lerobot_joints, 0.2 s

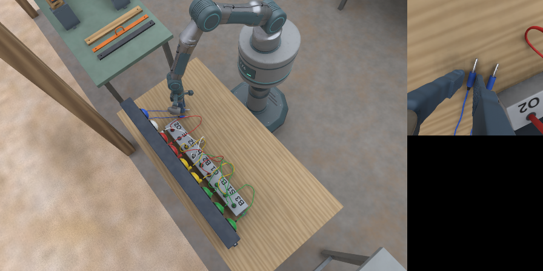R joints 8 52 99 21 25 13, 616 -46 18, 11 13 -98, 63 75 17, 23. Torso joints 232. Base. Camera 836 652 1382, -15 -33 -93, -79 61 -9
{"j1.pos": 8.0, "j2.pos": 52.4, "j3.pos": 98.9, "j4.pos": 20.7, "j5.pos": 24.6, "j6.pos": 13.4, "grip.pos": 26, "t1.pos": 232.1, "forward.pos": 0.0, "left.pos": 0.0, "turn_left.pos": 0.0}

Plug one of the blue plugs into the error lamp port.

{"j1.pos": 8.0, "j2.pos": 53.2, "j3.pos": 98.7, "j4.pos": 21.3, "j5.pos": 23.9, "j6.pos": 12.8, "grip.pos": 26, "t1.pos": 232.1, "forward.pos": 0.0, "left.pos": 0.0, "turn_left.pos": 0.0}
